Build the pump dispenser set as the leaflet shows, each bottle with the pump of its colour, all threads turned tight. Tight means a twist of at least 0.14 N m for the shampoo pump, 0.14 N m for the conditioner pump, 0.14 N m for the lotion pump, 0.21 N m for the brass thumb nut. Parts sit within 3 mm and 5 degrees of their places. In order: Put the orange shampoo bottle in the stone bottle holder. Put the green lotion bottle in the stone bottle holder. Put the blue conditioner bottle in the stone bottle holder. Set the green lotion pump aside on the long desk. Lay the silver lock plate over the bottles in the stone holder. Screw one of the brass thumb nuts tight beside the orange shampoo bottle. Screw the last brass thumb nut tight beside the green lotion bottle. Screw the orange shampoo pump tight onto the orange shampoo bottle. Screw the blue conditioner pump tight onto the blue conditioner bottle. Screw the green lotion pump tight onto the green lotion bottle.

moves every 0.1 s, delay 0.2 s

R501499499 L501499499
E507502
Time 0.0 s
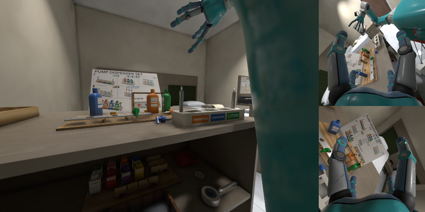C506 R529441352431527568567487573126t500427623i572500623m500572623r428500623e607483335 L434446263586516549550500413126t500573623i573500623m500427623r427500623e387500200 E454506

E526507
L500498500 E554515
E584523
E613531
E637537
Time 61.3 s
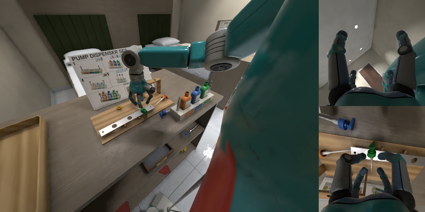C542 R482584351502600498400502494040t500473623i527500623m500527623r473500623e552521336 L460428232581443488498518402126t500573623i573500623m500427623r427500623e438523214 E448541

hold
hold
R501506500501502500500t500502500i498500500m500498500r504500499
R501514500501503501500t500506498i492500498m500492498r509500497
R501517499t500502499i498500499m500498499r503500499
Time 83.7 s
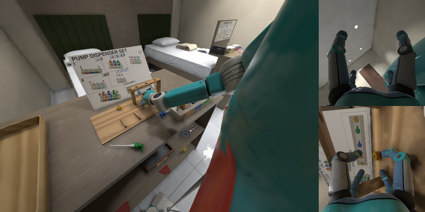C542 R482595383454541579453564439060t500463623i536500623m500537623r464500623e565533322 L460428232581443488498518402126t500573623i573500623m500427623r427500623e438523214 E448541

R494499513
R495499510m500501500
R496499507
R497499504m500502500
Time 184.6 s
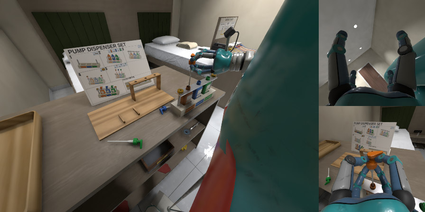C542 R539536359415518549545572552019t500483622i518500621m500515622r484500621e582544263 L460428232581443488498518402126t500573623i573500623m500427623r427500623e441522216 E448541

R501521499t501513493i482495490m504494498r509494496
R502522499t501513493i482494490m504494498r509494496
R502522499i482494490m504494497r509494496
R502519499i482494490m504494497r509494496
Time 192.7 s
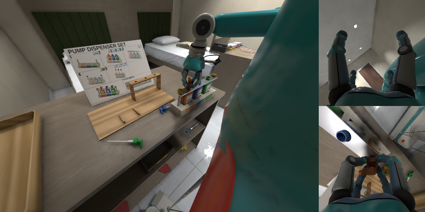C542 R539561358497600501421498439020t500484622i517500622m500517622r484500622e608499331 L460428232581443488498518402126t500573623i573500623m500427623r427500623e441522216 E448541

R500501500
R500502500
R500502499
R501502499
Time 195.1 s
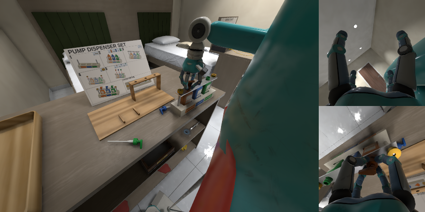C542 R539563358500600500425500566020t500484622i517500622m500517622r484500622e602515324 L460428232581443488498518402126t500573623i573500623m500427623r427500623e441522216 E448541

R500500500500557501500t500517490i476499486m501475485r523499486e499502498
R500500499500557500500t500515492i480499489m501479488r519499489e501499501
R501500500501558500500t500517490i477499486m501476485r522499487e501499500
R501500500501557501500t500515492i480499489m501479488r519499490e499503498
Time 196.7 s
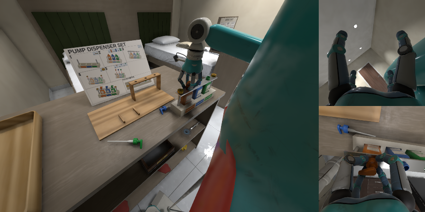C542 R539563358500600500600500503027t500480623i521500622m500521622r480500622e599522319 L460428232581443488498518402126t500573623i573500623m500427623r427500623e441522216 E448541

R500499500500445500500t500498501i503500501
R501499500500443500500r498500500
R501498500500442500500
R500498500499443499500
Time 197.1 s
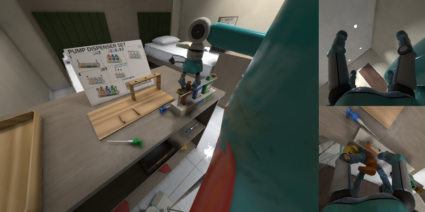C542 R539563358500600501576500565043t500472623i528500623m500528623r472500623e603513325 L460428232581443488498518402126t500573623i573500623m500427623r427500623e441522216 E448541

R500499500499443499500
R500499500500443500500
R500498500500443500500
R500498499499443500500
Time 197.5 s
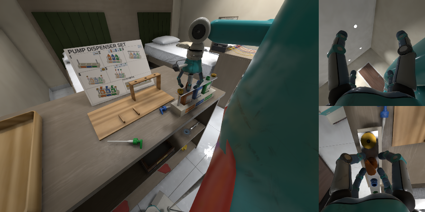C542 R539563358500600500512500599043t500472623i528500623m500528623r471500623e605505329 L460428232581443488498518402126t500573623i573500623m500427623r427500623e441522216 E448541

R500498500499442500500
R501499500500443500500t500499500
R500499500500443499500i501500500
R500499500500443499500
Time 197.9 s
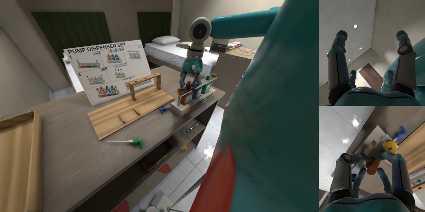C542 R539563358500600500434500575043t500472623i528500623m500528623r471500623e606497333 L460428232581443488498518402126t500573623i573500623m500427623r427500623e441522216 E448541

R500498500500442500500
R501498500500442500500
R501498500500442499500
R500499499500443499500
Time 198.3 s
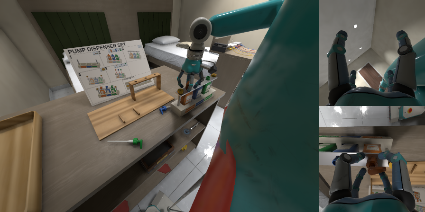C542 R539563358500600501401500489044t500471623i529500623m500528623r471500623e605488337 L460428232581443488498518402126t500573623i573500623m500427623r427500623e441522216 E448541

R500499500499443499500
R500499500499443499500t500505500i496500500m500496500r504500500
R501499500500443500500t500513500i488500500m500488500r511500500
R500498500500446500500t500513500i488500500m500488500r511500500
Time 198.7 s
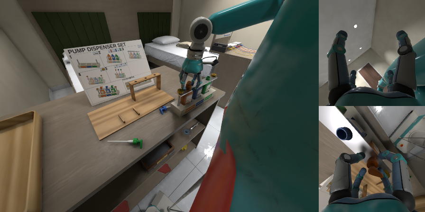C542 R539563358500600500434500425044t500471623i529500623m500528623r471500623e604484339 L460428232581443488498518402126t500573623i573500623m500427623r427500623e441522216 E448541

R501498499500466500500t500506500i489500500r511500500
R500499499500487500500t500505500m500494500r505500500
Rt500502499i498500499m500497499
Rt500510495i487500493m500487493r511500494
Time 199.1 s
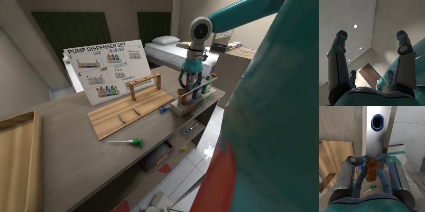C542 R539563358500600500499500400023t500482624i519500624m500519624r482500623e603480341 L460428232581443488498518402126t500573623i573500623m500427623r427500623e441522216 E448541

Rt500516491i477500487m500477487r520500488
R501499500t500517491i477500487m500477487r521500488
Rt500511495i484500492m500484492r513500494
R500498500500504500500t500511494i483500491m500483491r514500493
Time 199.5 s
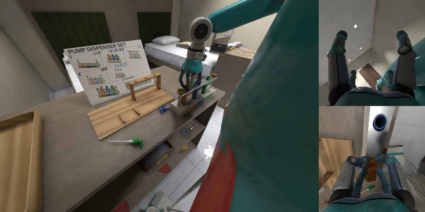C542 R539563358500600500501500400020t500484623i517500623m500517623r484500623e603480341 L460428232581443488498518402126t500573623i573500623m500427623r427500623e441522216 E448541

R500499500500523500500
R500499499500544501500
R501499499501555501500e503512495
R501499499501556500500t500513494i482500491m500482491r515500492
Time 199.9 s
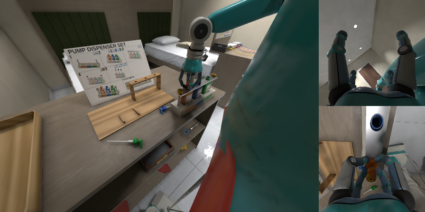C542 R539563358500600500478500402020t500484623i517500623m500517623r483500623e604481340 L460428232581443488498518402126t500573623i573500623m500427623r427500623e441522216 E448541

R501499500500557500500r516500492
R500500500500557501500
R500500500500556501500
R500499499500556501500
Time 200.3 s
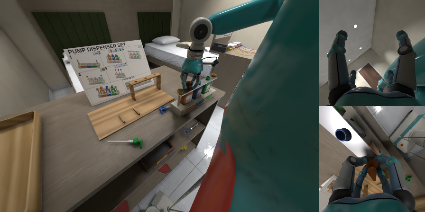C542 R539564358500600500419500442020t500484623i517500623m500517623r483500623e604486339 L460428232581443488498518402126t500573623i573500623m500427623r427500623e441522216 E448541

R501499499501557500500
R500499499501557500500
R500499500500556501500t500512494i483500491m500483491r515500492e502519491
R500499500500556501500
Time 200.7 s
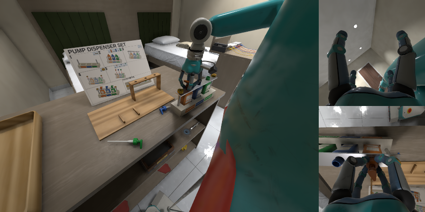C542 R539564358500600500402500521020t500484623i517500623m500517623r483500623e605491336 L460428232581443488498518402126t500573623i573500623m500427623r427500623e441522216 E448541

R501500500500557500500
R501500500501557500500
R500499499501557501500
R500499499501556501500
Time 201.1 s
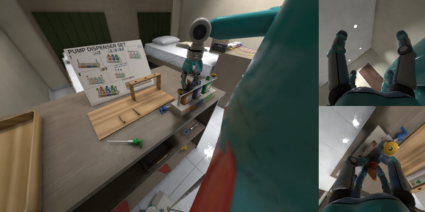C542 R539564358500600500460500592020t500484623i517500623m500517623r483500623e606500332 L460428232581443488498518402126t500573623i573500623m500427623r427500623e441522216 E448541

R500500500500556500500m501483491
R500500500500557500500m501483491
R500500499501557501500m501483491
R501500499501557501500
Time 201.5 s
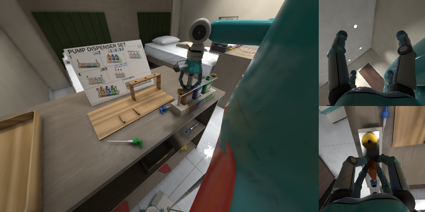C542 R539564358500600500531500595020t500484623i517500623m500517623r483500623e605507328 L460428232581443488498518402126t500573623i573500623m500427623r427500623e441522216 E448541

R501500499500556500500t500513494i482500491m501482491r516500492
R500500500500553500500t500510495i485500493m501485493r513500494
R500500499500534500500t500504498i495500498m500495498r505500498
Rt500499500i501500500m500500499r499500500
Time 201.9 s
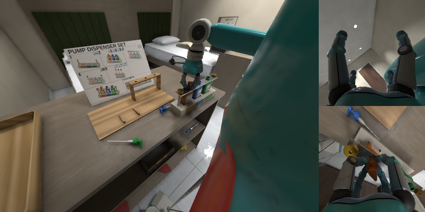C542 R539564358499600500591501541020t500484623i517500623m500517623r483500623e602517322 L460428232581443488498518402126t500573623i573500623m500427623r427500623e441522216 E448541

Rt500497500i502500500m500501500r498500500
Rt500496500i503500500m500503500r497500500
R501499500500498500500t500496500i503500500m500504500r496500500
R500499500500493500500t500490500i511500499m500511499r489500500
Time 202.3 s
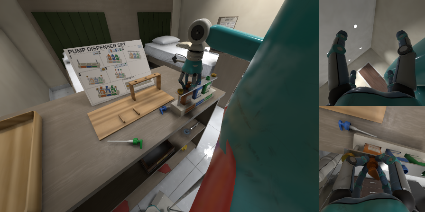C542 R539564358499600500599501513024t500482623i519500624m500519624r482500623e600520320 L460428232581443488498518402126t500573623i573500623m500427623r427500623e441522216 E448541

R500499500500476500500m500509499r491500500
R500498500500459500500i507500500m500506500
R501498500500450500500t500497500i502500500m500502500
R500499500500449500500t500499500
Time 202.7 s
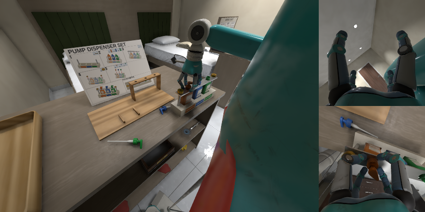C542 R539564358500600500596500529040t500473623i527500623m500527623r474500623e601519321 L460428232581443488498518402126t500573623i573500623m500427623r427500623e441522216 E448541

R500499500500448500500
R500498500500448500500t500505500i496500500m500496500r504500500
R501498500500449499500t500512500i488500500m500488500r511500500
R501499500500452499500t500512500r511500500
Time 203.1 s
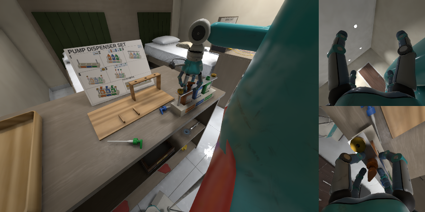C542 R539564358500600500550500586045t500471623i529500623m500529623r471500623e604510327 L460428232581443488498518402126t500573623i573500623m500427623r427500623e441522216 E448541

R500499500500469500500i488500500m500488500r511500500
Rt500506498i491500497m500491497r509500497
Rt500514493i482500490m500481490r518500490
Rt500521487i473500481m500472481r528500481
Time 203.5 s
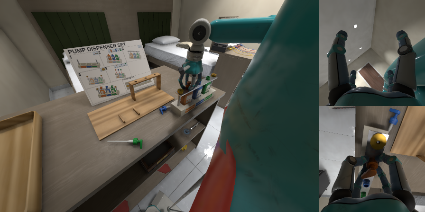C542 R539564358500600501489499599023t500482624i519500623m500519624r481500623e606503330 L460428232581443488498518402126t500573623i573500623m500427623r427500623e441522216 E448541

Rt500520488i475500483m500474482r526500483
Ri475500483m500474482
Rt500520487i473500482m500472481r527500482
R500498500500501500500
R500498500500505500500
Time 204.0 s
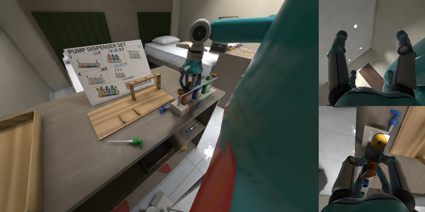C542 R539564358500600501488499599019t500484623i516500622m500517622r483500622e606503330 L460428232581443488498518402126t500573623i573500623m500427623r427500623e441522216 E448541

R501499500500509500500
R501499500500508500500
hold
hold
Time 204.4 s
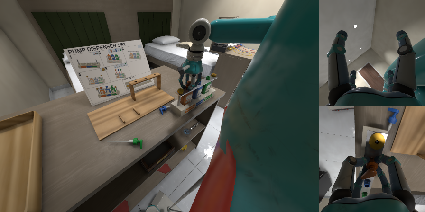C542 R539564358500600500496500600019t500484622i516500622m500517622r483500622e605503330 L460428232581443488498518402126t500573623i573500623m500427623r427500623e441522216 E448541

hold
hold
R501499500500512500500
R501499500500523500500
R500499500500528500500
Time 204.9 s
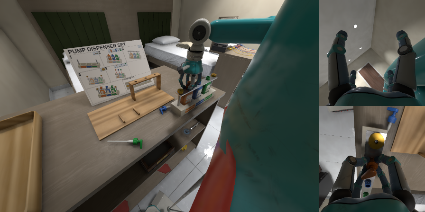C542 R539564358500600500499500600019t500484622i516500622m500517622r483500622e605504330 L460428232581443488498518402126t500573623i573500623m500427623r427500623e441522216 E448541

R501499500501527500500
R501499500501518501500t500519489i474500483m500471480r528500481
hold
R500499500500502500500
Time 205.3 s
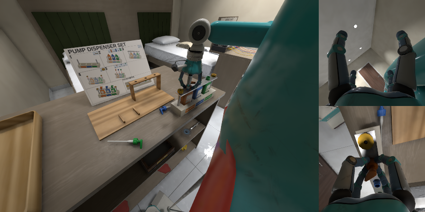C542 R539564358500600501536500593019t500485622i516500622m500517622r483500622e605508328 L460428232581443488498518402126t500573623i573500623m500427623r427500623e441522216 E448541

hold
R500499500500499500500
R501499500500487500500
R501499500500477500500t500515492i480500488m500477487r522500487
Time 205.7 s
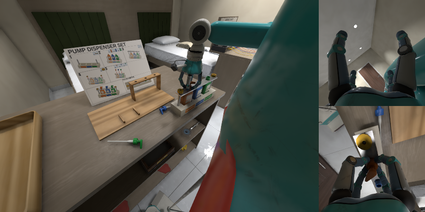C542 R539564358500600500537500593019t500485622i516500622m500517622r483500622e605508327 L460428232581443488498518402126t500573623i573500623m500427623r427500623e441522216 E448541

R500499500500482500500t500505498i492500497m500492497r508500497
Rt500499500i501500500m500501500r499500500
Rt500498500i502500500m500502500r498500500
Rt500497499i502500499m500503499r497500499
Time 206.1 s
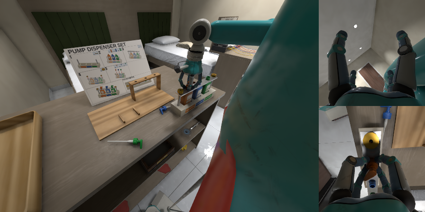C542 R539564358500600501514500599021t500484623i517500622m500518623r483500623e605506329 L460428232581443488498518402126t500573623i573500623m500427623r427500623e441522216 E448541

Rt500496500i503500500m500503500r497500500
Rt500491500i509500500m500508500r491500500
Rt500492501i509500501r492500501
Rt500494501
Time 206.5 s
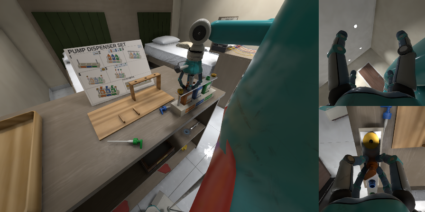C542 R539564358499600501515500599029t500479622i520500622m500522622r479500622e605506329 L460428232581443488498518402126t500573623i573500623m500427623r427500623e441522216 E448541

hold
hold
Rt500499500r499500500
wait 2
R501494499500522500500
R501489499500540500500
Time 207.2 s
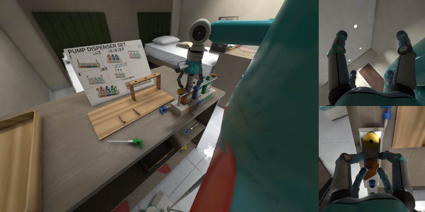C542 R539564358499600500515500599043t500471623i528500623m500528623r472500623e605506329 L460428232581443488498518402126t500573623i573500623m500427623r427500623e441522216 E448541

R500483499500531500500
R499477500t500503500i498500500m500498500r503500500
R497467502501501499500t500505498i494500498m500495498r506500498e499485511
R490461504502498499500t500502500i498500500m500498500r502500500e495475520
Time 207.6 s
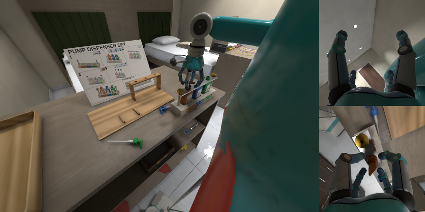C542 R539559358500600500551500586043t500471623i528500623m500528623r472500623e605508327 L460428232581443488498518402126t500573623i573500623m500427623r427500623e441522216 E448541

R475471511504495496500t500504499i494500498m500494499r506500498e478477530
R460488517507491493500t500499501i501500501m500501501r499500501e458490533
R453502516508490491500e448497531
R454512509508490490500e447505522
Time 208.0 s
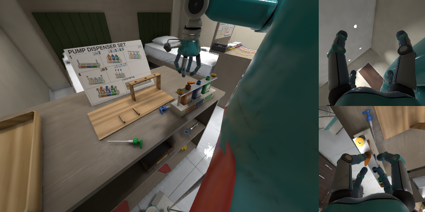C541 R531547362504600505547493588034t500476622i523500622m500523622r477500622e600500336 L460428232581443488498518402126t500573623i573500623m500427623r427500623e441522216 E448541

R465524494508491491500m500501501
R476535479506492493500
R484541471505493494500
R487542470505494494500
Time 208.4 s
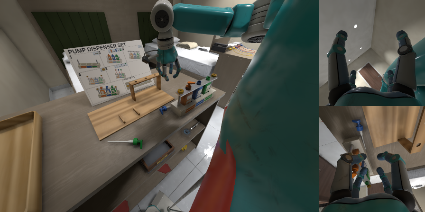C542 R514557361517597519530477592038t500474623i525500623m500526623r475500623e577506344 L460428232581443488498518402126t500573623i573500623m500427623r427500623e441522216 E448541

R490541473504495495500
R493539478502496496500
R498532487501497498500
R500522495501499499500
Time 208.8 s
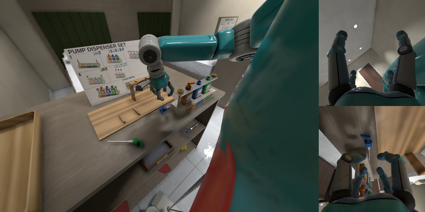C542 R509573351523594525522470593038t500474623i525500623m500526623r475500623e570514340 L460428232581443488498518402126t500573623i573500623m500427623r427500623e441522216 E448541

R501512499
R501505500
hold
hold
